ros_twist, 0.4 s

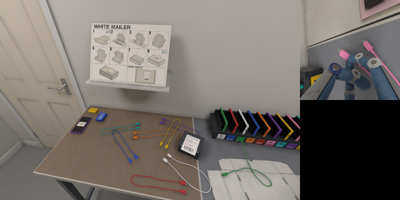R 443 -713 44, 49 -50 -72, -50 51 -70, 11, tips 0 27 99, 6 1 144, -6 2 144. Base. Camera 26 165 719, 79 13 -60, 17 -99 0

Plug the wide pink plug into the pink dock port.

twist: {linear: {x: -0.003, y: 0.005, z: 0.112}, angular: {x: 0.00, y: 0.00, z: 0.01}}
gripper: {position: 0.007}
thumb: {thumb_x: 0.000, thumb_y: 0.000, thumb_z: 0.000}
index: {index_x: 0.000, index_y: 0.000, index_z: 0.000}
middle: {middle_x: 0.000, middle_y: 0.000, middle_z: 0.000}
cmd_vel: {linear: {x: 0.000, y: 0.000}, angular: {z: 0.000}}
